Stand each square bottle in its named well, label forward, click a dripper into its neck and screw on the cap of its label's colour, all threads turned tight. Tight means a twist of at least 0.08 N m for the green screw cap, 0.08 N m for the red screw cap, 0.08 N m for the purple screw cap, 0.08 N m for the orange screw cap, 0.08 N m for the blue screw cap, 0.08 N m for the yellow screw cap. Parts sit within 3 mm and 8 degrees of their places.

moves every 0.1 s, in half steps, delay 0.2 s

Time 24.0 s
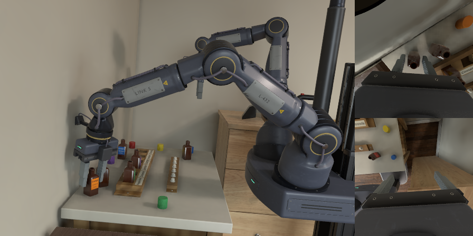C509 R526535619500600500502500600110e599457598 L446586465486598510560500580046e525496451

L502498500502500500474
hold
hold
hold
hold
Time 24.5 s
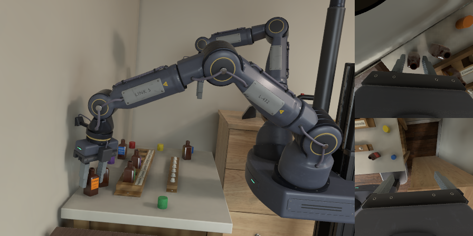C509 R526535619500600500502500600110e599457598 L446586465486598511560500580032e525496451

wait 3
L502484498
L502466500
L505430508500498500500
L511402521498496500500
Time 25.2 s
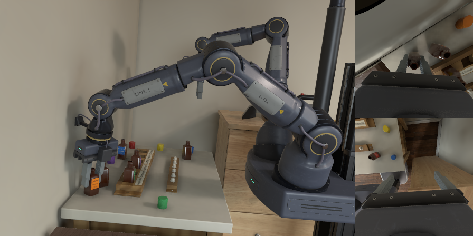C509 R526535619500600500502500600110e599457598 L446584464486598511560500580030e526494451

L521386550498490500500
L531394578500482500500
L542422607500472500500
L549450622500464500500
